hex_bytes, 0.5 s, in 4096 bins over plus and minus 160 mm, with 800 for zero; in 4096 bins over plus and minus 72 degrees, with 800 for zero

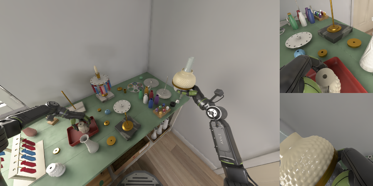R 259 376 453, -82 11 57, 57 0 82, 72, tips 15 5 124, 23 91 125, 6 93 125, -10 43 56, -22 41 51. L -395 618 312, 21 90 -38, -88 1 -47, 49, tips 16 -14 125, 24 -78 125, 7 -78 125, -10 -42 56, -22 -42 51. Base. Head 1 43. Camera 667, 0 68 73, 100 0 0

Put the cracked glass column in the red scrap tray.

8037FB8028008008006938008008008008008008008008008008008008008008009038025BA7DF80082A1C27F98D98008017277FF8007298008038088647F980C849800800800800800
